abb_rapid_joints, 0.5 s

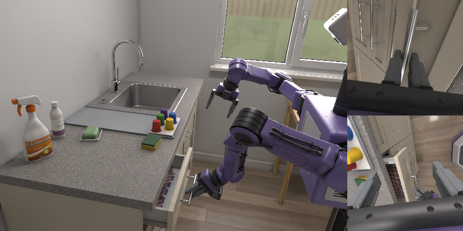R joints 91 77 110 126 49 118 100, 445 -295 1061, 30 -1 -95, -95 2 -30, 94. L joints 109 -11 36 101 -116 -66 68, 514 -17 795, 74 0 -68, 68 0 74, 17. Torso joints 731. Base. Camera 419 902 1555, 18 -90 -41, -98 -21 4
T_ROB_R: MoveAbsJ [90.9,77.2,110.2,126.3,49.5,118.1,99.8], vmax, fine, tool0;
T_ROB_R: g_MoveTo 94.0;
T_ROB_L: MoveAbsJ [108.8,-11.5,36.4,100.9,-116.4,-66.2,68.3], vmax, fine, tool0;
T_ROB_L: g_MoveTo 16.8;
Set_torso [730.8];
Set_base [0.0,0.0,0.0];

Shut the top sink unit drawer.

T_ROB_R: MoveAbsJ [90.8,77.3,110.2,126.3,49.5,118.0,99.9], vmax, fine, tool0;
T_ROB_L: MoveAbsJ [103.8,-9.2,36.8,94.4,-121.4,-69.4,66.6], vmax, fine, tool0;
T_ROB_L: g_MoveTo 16.1;
Set_base [0.1,0.0,0.0];
